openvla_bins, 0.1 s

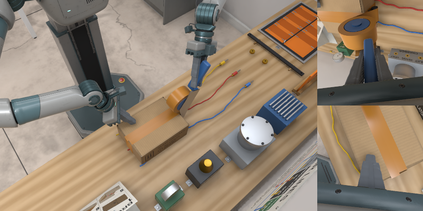R -110 65 1037, 45 41 79, 10 86 -50, 0. L 148 -86 982, -9 91 41, 71 -23 67, 22. Base. Camera 1053, 2 -50 -87

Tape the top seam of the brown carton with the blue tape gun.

128 128 128 128 128 128 0 133 125 131 127 127 129 0 128 128 128
